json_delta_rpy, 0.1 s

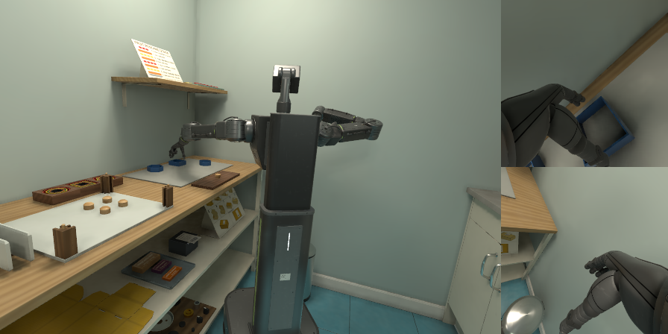R 406 -287 226, 0 0 -100, 100 0 0, 81, tips 13 -10 103, 18 89 104, 3 90 105, -11 90 102, -24 88 86. L 663 500 59, 1 1 -100, -54 -84 -1, 81, tips 13 11 103, 20 -88 105, 5 -89 105, -8 -34 55, -18 -32 50. Base. Camera -1131 397 406, 95 -21 -22, -20 -98 6

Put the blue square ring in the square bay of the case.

{"left": {"position": {"x": 0.3, "y": 0.4, "z": -5.2}}}
